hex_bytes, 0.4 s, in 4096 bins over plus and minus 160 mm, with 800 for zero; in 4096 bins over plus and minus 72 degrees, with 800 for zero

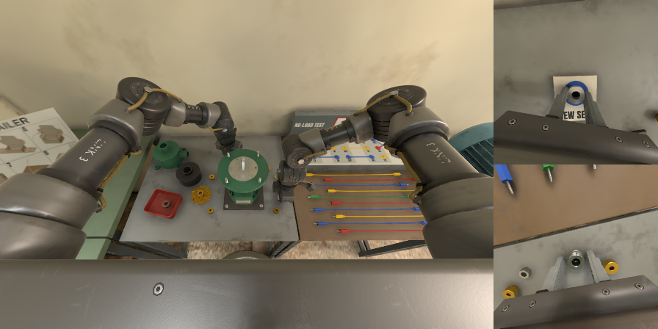R 145 653 287, 0 100 0, 0 0 -100, 42. L -72 645 507, 7 98 20, 95 0 -33, 30. Base. Head 0 55. Camera 668, 0 82 57, 100 0 0

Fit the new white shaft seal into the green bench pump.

8008008008008008009F08448016CA800800800C59800800800800800
